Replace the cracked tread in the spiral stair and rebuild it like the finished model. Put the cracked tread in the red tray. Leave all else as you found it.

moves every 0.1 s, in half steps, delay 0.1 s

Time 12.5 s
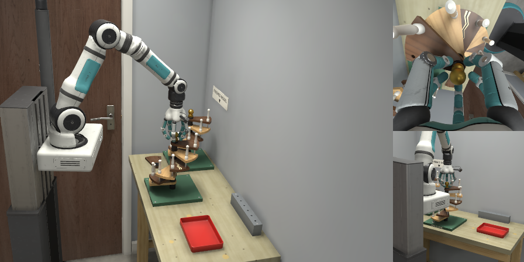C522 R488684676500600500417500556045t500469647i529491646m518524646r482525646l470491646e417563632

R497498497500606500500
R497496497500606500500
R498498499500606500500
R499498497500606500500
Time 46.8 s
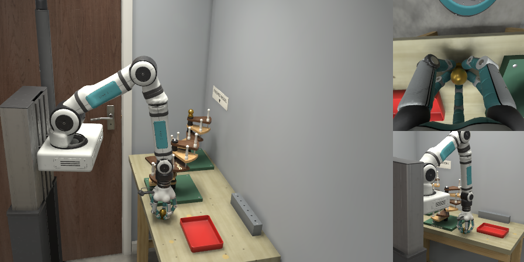C522 R481754618500600500565500576037t500473646i526493646m515522646r485522646l475493646e456592616

Rt500498501r498502501
hold
hold
R498478499
R498458499
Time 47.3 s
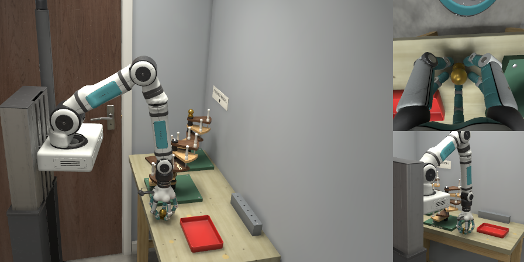C522 R481753618500600500565500576042t500471647i528491647m517524646r483524647l472491646e455591616

R498450499
R496456498
R499472497
hold
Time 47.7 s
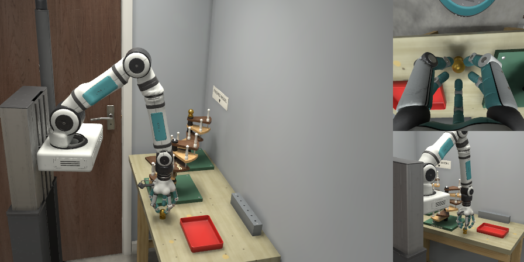C522 R480744618500600500564500576042t500471647i528491647m517524646r483524647l472491646e450584616

hold
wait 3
R498500499
hold
R498500499
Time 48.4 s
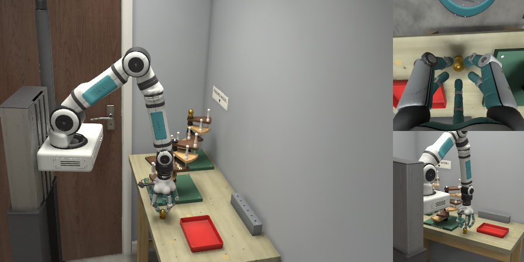C522 R481744618500600500564500576042t500471647i528491647m517524646r483524647l472491646e450584616

hold
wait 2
Rt500491503i512496504m505507503r495507503l488496504
Rt500472506i538487505m517523506r483523506l468489506
Rt500455503i563479495m527537503r474536503l433478493
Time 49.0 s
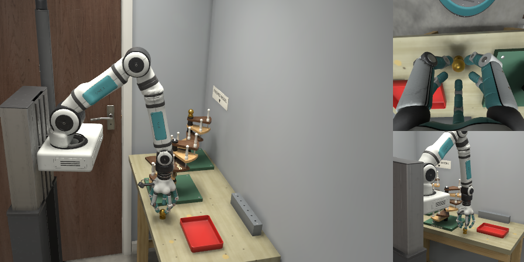C522 R480744618500600500564500576064t500459650i542487651m523532650r477532650l459487651e450584616

Rt500450496i564479483m529540497r472539497l432478482
Rt500468494i542486483m520528494r479528494l451484479
Rt500484495i519494489
Ri511496491l490496491
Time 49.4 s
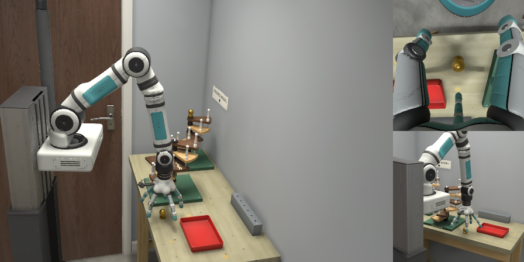C522 R480744618500600500564500576158t500411647i604466637m551571647r449570648l392465633e450584616

Rt500498500i509497492
Ri507498495m501501500
Ri503499498l498500499
R498494499t500503500i501500499m499498500r501499500
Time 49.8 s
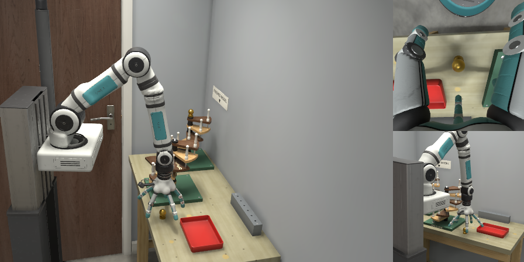C522 R480744618500600500564500576158t500409647i612463629m553573647r447572647l387463629e450584616

R498478499501504498500t500507500m496495500r503496500
R496456498501510498500t500509500m495493500r505493500
R497428497503514497500t500510500m494492500r506492500
R499406497503518497500t500509500m494492500r506492500
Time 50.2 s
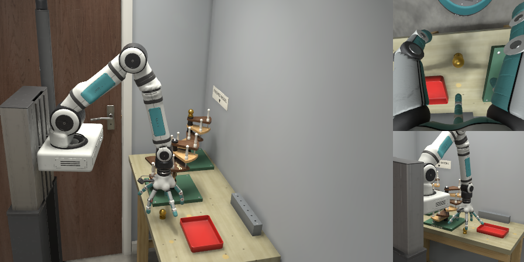C522 R480735618502600501569498572145t500420647i612464629m547565647r453565647l387463629e443577615

R499396497502520496500t500507500m494492500r506492500
R498394499502522496500t500505500m494491500r506492500
R499394502503522497500t500505500m494491500r507491500
R502396505503520497500t500506500m494491500r507491500
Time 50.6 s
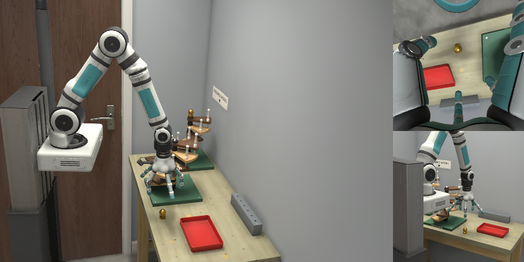C522 R480713619505600502580495560122t500428647i612464629m540554647r460555647l387463629e424564613

R509400515502520496500t500507500m493491500r506491500
R516406524502520496500t500508500m493491500r506491500
R522410535502520494500t500508500m493491500r506491500
R527414544502522494500t500508500m493491500r507491500
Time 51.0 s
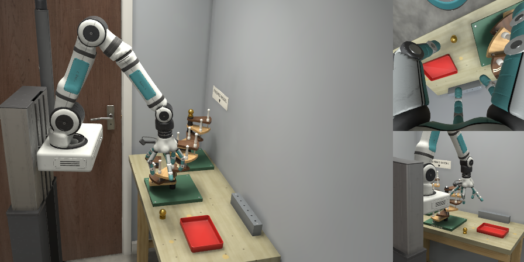C522 R484692624509600502587491548097t500438647i612464629m532544647r468544647l387463629e407557614

R532420553502522496500t500508500m493491500r507491500
R538424560502520496500t500508500m493490500r507491500
R542430566502520496500t500509500m493490500r507490500
R543436568502520494500t500510500m493490500r507490500
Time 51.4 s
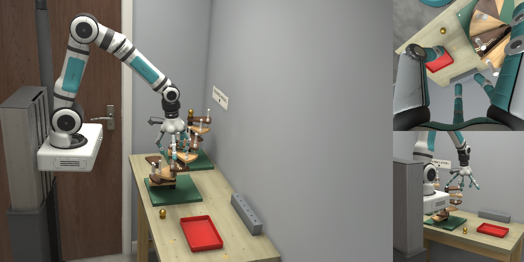C522 R492676637512599501594488533072t500448647i612464629m523532647r476533647l387463629e403556616

R546446572502522494500t500511500m493491500r507490500
R548456577502522496500t500511499m493491499r507491499
R551466580500520496500t500511499m493491499r507491499
R552476583501520494500t500511500m497495500r504495500
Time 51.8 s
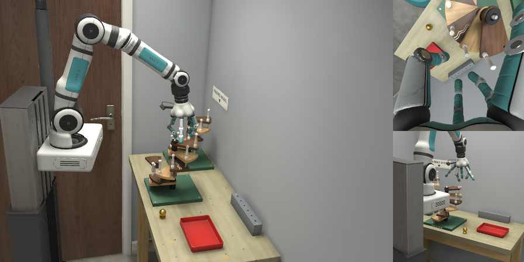C522 R503666653515599499597485518044t500462647i612464629m515521647r484522647l387463629e408558621

R546484576502518494500t500511500m497496500r503496500
R539494562502516496500t500511500m498497500r502497500
R526508537500514496500t500508500m500499500r501499500
R510520517502510496500t500507497i499500501m495493497r505493497l501500501
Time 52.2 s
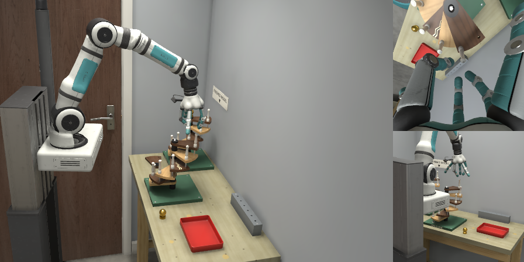C522 R511665667518598496598482505029t500476647i612464629m512517647r487518647l387463629e417562627

R500514504t500501500i501500500m500499500r501499500l501500500
Rt500502500
Rt500507497i498501502m497495497r503495497l501500501
Rt500500501i499500501m501501500r499501500l497499497
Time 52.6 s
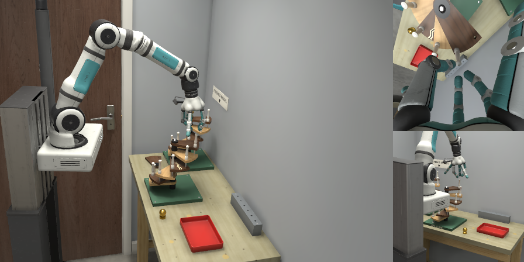C522 R512667668519598497598481503021t500480645i613464629m511515646r489515646l391465633e417562628

Rt500499502m501502501
Rt500498502
R498498495r499502501l497499497
hold
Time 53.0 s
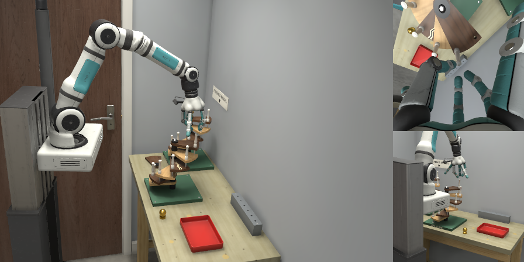C522 R512667668519598497598481503024t500480647i613463629m512516646r488516646l390464631e417562628

hold
Rl497499497
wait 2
R500510500
R504522502
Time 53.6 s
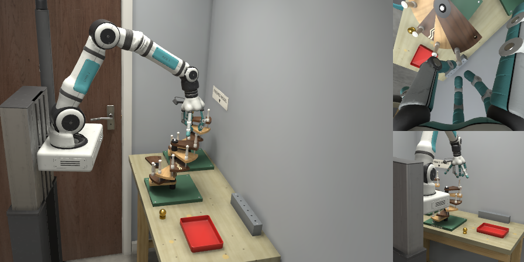C522 R512668668519598497598481503024t500480647i613463629m512516647r488516646l389464630e418563628

R504534502
R503536499
R499534497
R497524497
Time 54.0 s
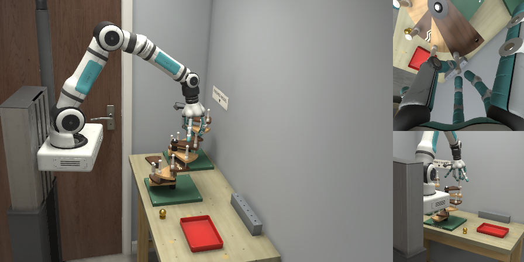C522 R513676668519598497598481503024t500480647i613463629m512516647r488516646l389464630e421565630

R497512497
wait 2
R496498498t500502500m499499500r500499500l499500499
Rt500505500m497496500r502496500
Rt500505500
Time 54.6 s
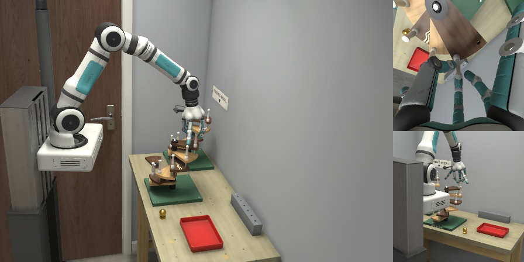C522 R513678668519598497598481503021t500482647i613463629m511515647r489515646l389464631e422565630

Rt500505500m497496500r503496500l498499498
Rt500505500m497496500r503496500
Rt500505500m497496500r503496500
Rt500501500m497495500r503496500
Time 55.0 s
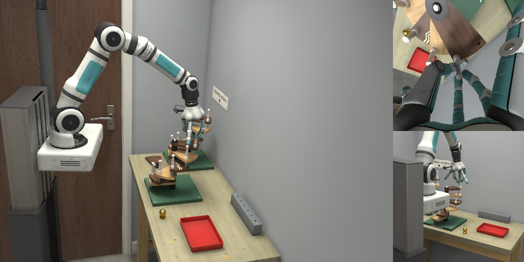C522 R513678668519598497598481503012t500487647i613463629m508512647r491511647l389464631e422565630

Rt500506497m497495497r503496498
Rt500517489i498501502m491487490r509489491l501501501
Rt500527481i495502505m486481483r514482484l504502504
Rt500528478i493502506m484479481r515480482l507502506
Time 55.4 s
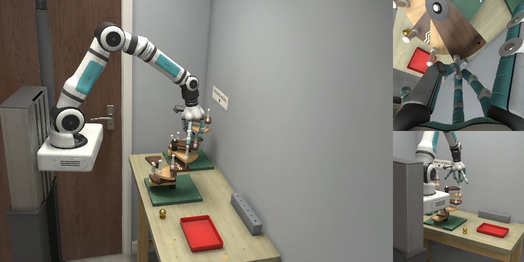C522 R513678668519598497598481503008t500488646i612464630m508509647r493510646l390464632e422565630

R499498497t500527479i493502506l507502506
Rt500526480i494502505r513480483l506502505
Ri494502505l505501503
Rl503501502
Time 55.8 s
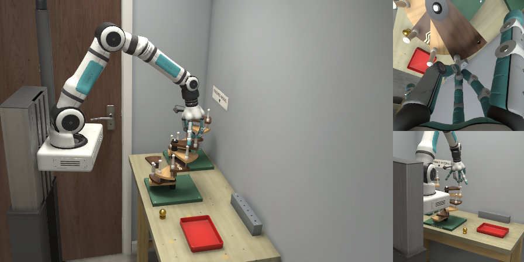C522 R513678668519598497598481503007t500490646i603467638m508509647r494510646l399467639e422565630

R499496497
R499486497
R499470497
R497452497
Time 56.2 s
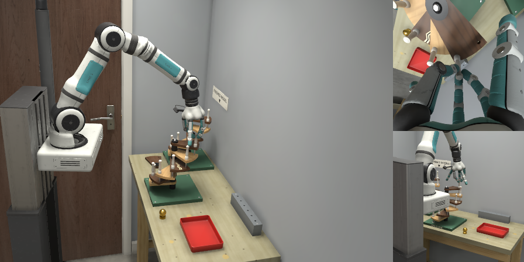C522 R513676668519598497598481503007t500490646i601467640m508509647r494510646l403468642e421565630

R497438497
R499430497
R504434495498498499500
R522462490498496499500m483480481l498499498
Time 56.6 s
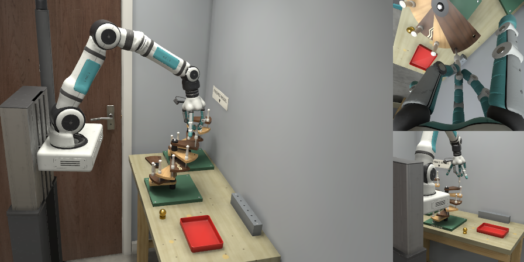C522 R513663668519598497598481503006t500490646i600467640m508509646r494510646l403468642e417562627

R542494483500494500500
R565526475500492500500
R581546469500492500500
R583558468500492500500
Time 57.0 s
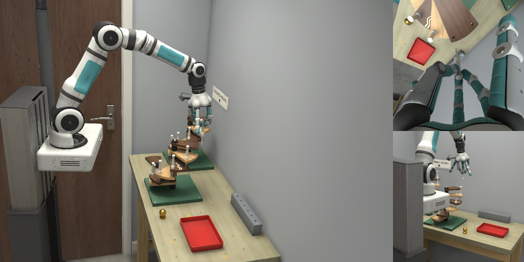C522 R524664664519598497598481508006t500489646i600467640m508509646r494510646l405469643e427567629

R581562467501490498500
R578564470501490498500
R575570471501490498500
R570576473501492498500
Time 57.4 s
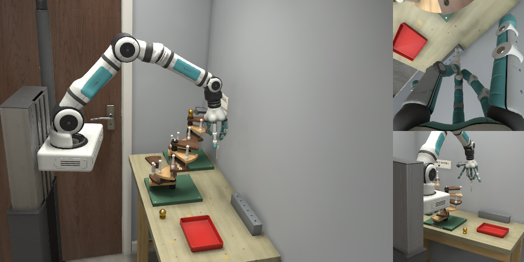C522 R542678658519598499597482515006t500490646i600467640m508509646r494510646l405469643e442579629

R568580473501492498500
R565582475501490498500
R561586474499490497500t501525481m482481481r512479483
R558586477499490497500
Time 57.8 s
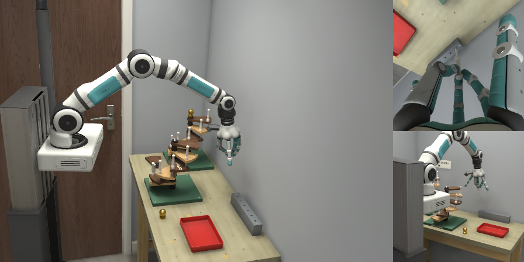C522 R557696653519598500596482522006t500489646i600467640m507509646r494510646l405469643e456595629

R552582479501492498500
R534566486501494498500
R514546493501496498500
R502522496
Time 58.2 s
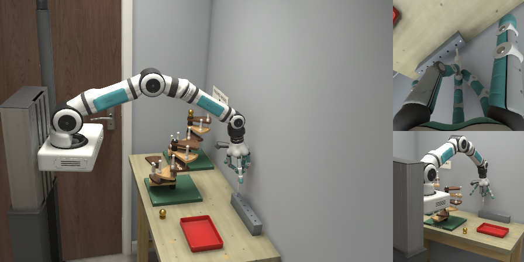C522 R567714650519598501594482527006t500489646i600467640m507509646r493509646l405469643e464609629

hold
hold
R498498499
hold
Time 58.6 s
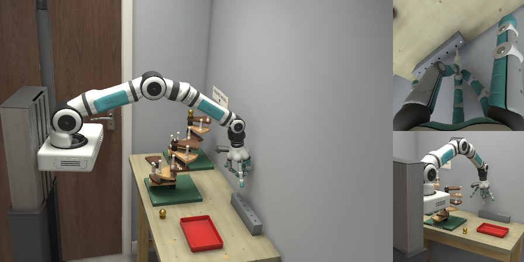C522 R567715650519598502594481527006t500489646i600467640m507509646r493509646l405469643e464610628

R496500498
R494500498
R494500498498498499500
hold
R496500498500500500500
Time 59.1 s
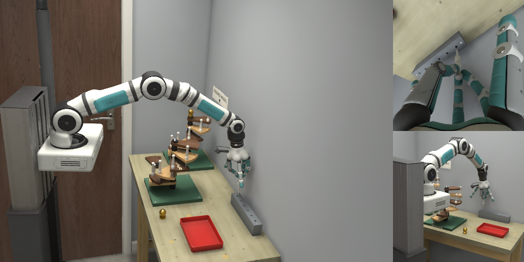C522 R566715650520598501594481528006t500489646i600467640m507509646r493509646l405469643e464609629

R496500498
hold
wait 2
R497500497
R497504497
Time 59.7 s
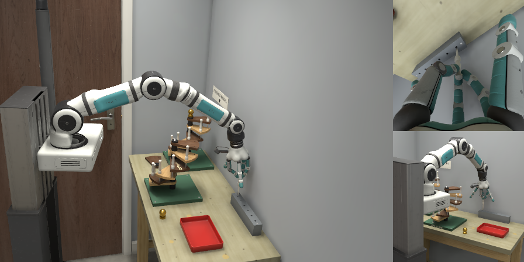C522 R566716650519598501594481528006t500489646i600467640m507509646r493509646l405469643e464609629

R497508497
R499508497
R498508499
R498508499
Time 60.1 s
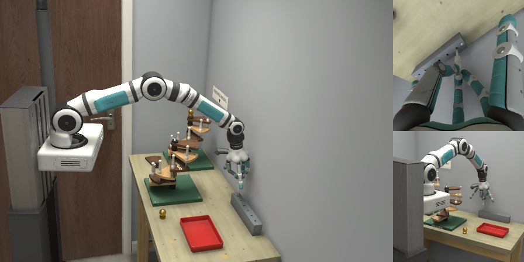C522 R566718650519598501594481528006t500489646i600467640m507509646r493509646l405469643e464611629

R498508499
R499508497
R499508497
R499508497
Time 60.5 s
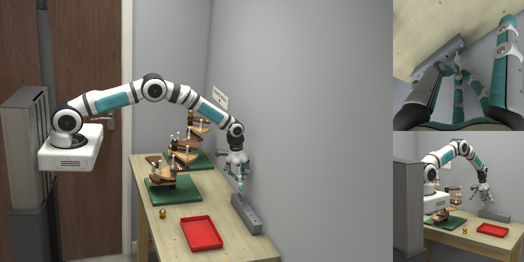C522 R566720650519598501594481528006t500489646i600467640m507509646r493509646l405469643e465612629

R499508497
R499510497
R499510497
R501508498
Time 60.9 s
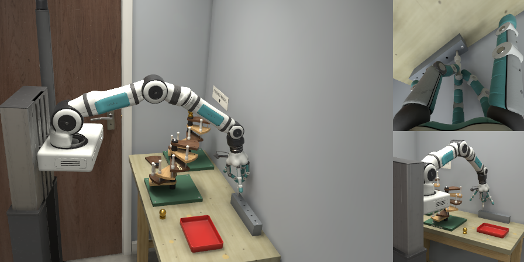C522 R566723650519598501594481528006t500489646i600467640m507509646r493509646l405469643e466614629

R500506500
R498508499
R498510499
R499510497
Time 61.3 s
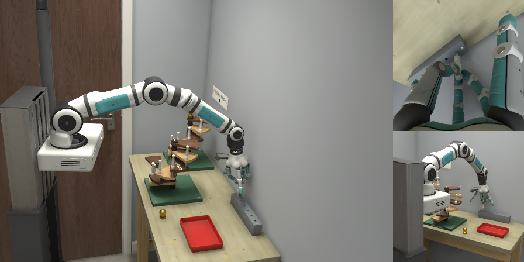C522 R566725650519598501594481528006t500489646i600467640m507509646r493509646l405469643e466616629

R499508497
R499508497
R499508497
R499508497
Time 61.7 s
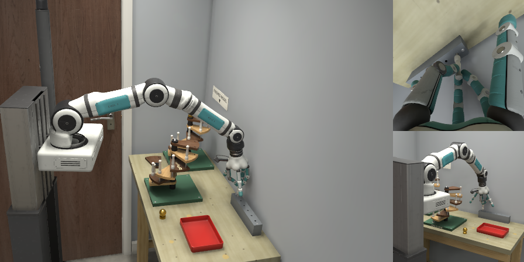C522 R567727650519598501594481528006t500489646i600467640m507509646r493509646l405469643e467617629

R498508499
R498510499
R498510499
R499508497
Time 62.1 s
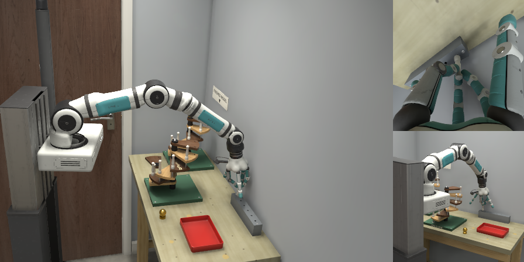C522 R567730650519598501594481528006t500489646i600467640m507509646r493509646l405469643e467619630

R499504497
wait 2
Rt501513492m491490492r507489492l497499498
R497498497t500499500m500499500r500499500l499500500
R497496497m500501500r499500500
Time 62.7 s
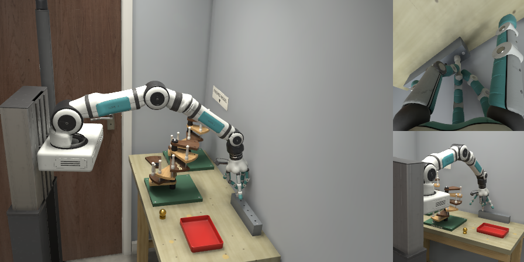C522 R567730650519598501594481528008t500488646i600467640m508510647r493510646l406469644e467620630

Rr500501500
R498498499t500500499m500500499r500501499
Ri501500499m500501499r500501499
Rt500495499i503499498m503504499r497504499l496499497
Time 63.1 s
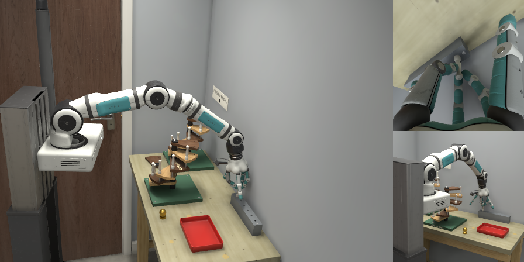C522 R567730650519598501594481528011t500487646i600467640m508511647r492511646l405469643e467620630

Rt500493500i508497494m504506500r496505500l490497493
Ri508497493m503504501r497504501l487496490
R499494497t500498501i507498493m501502501l488496491
R497476497i507498494l492497493
